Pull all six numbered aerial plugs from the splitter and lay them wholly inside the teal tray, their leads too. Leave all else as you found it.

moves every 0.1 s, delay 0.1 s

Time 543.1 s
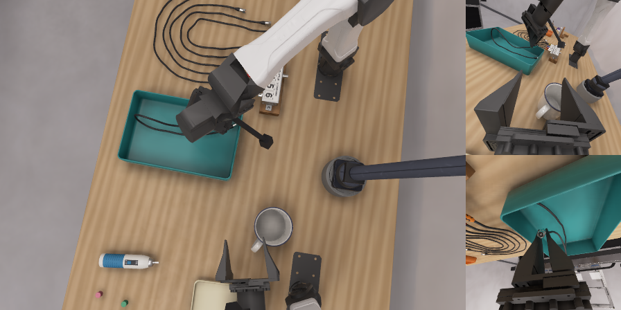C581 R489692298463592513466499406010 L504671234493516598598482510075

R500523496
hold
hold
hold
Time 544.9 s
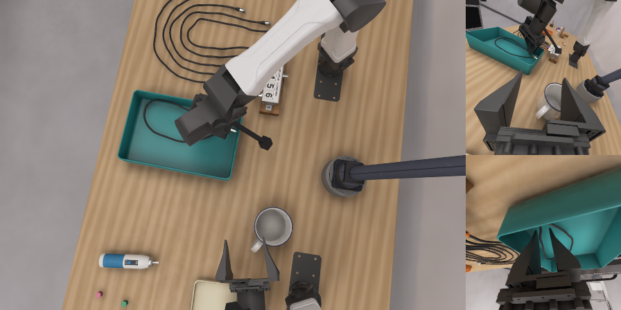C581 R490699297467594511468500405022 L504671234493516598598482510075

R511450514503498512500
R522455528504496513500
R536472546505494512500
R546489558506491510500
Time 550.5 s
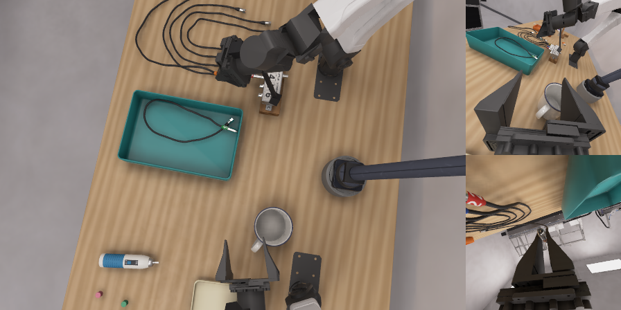C581 R489684327415551514474484405010 L504671234493516598598482510075

hold
hold
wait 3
R496489499499500503500
R496479497498499504500
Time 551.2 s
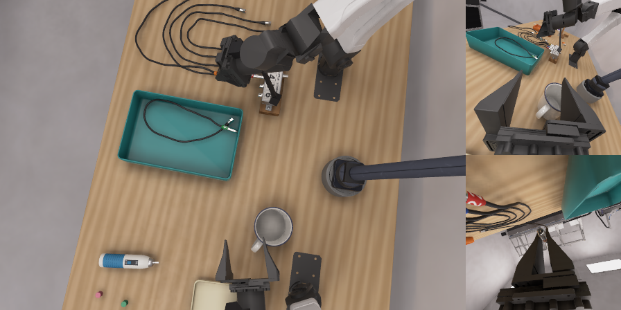C581 R489684327415551514474484405010 L504671234493516598598482510075

R496458493494497505500
R498440488490494505500
R501425483485490505500
R506418478481487504500
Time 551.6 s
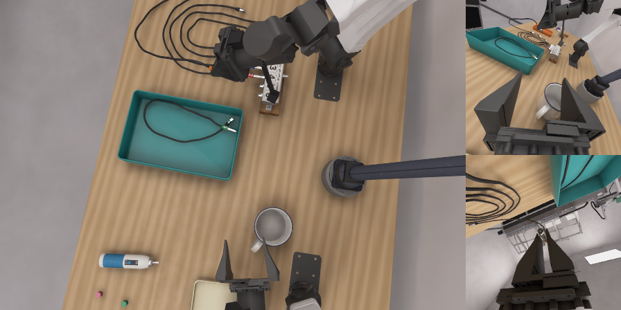C581 R487673325412546511477477405010 L504671234493516598598482510075

R512416475478483504500
R517415473475480504500
R521416471472478505500
R524416469470476505500
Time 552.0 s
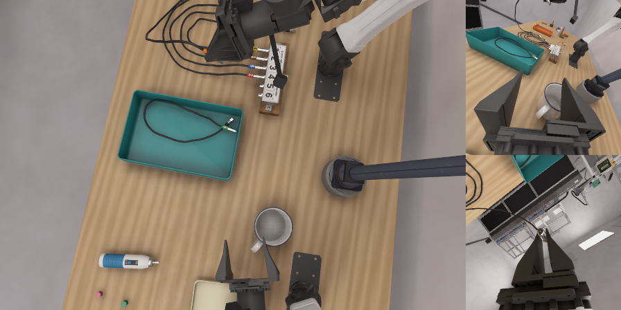C581 R486641320406534490493455411010 L504671234493516598598482510075

R525415465469475506500
R525414463469474507500
R523417461470475507500
R519420462473477506500
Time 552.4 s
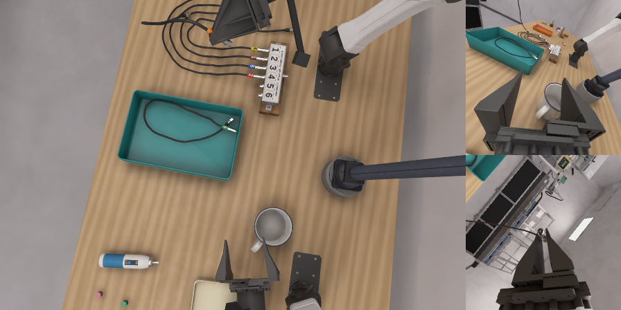C581 R491614314408517465515433427010 L504671234493516598598482510075

R511421462477481505500
R502421464480484504500
R493424464483488503500
R489430465486491501500
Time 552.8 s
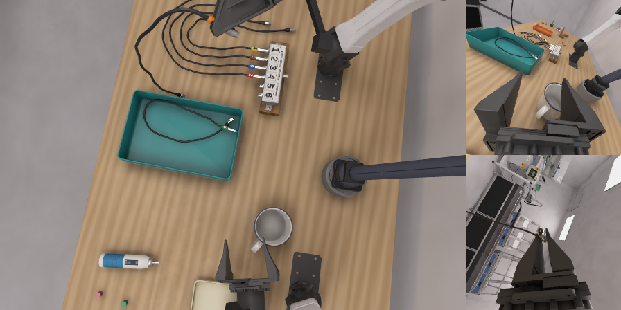C581 R494590304415502447532421447010 L504671234493516598598482510075

R496444467488493498500
R508461472490494494500
R529488479492495488500
R549513485492494482500
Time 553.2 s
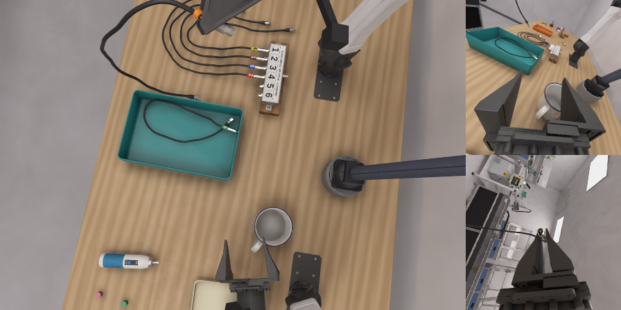C581 R493571293421493439538417460010 L504671234493516598598482510075

R567532490493493478500
R575545495493493475500
R566559497496496475500
R547573499501501476500
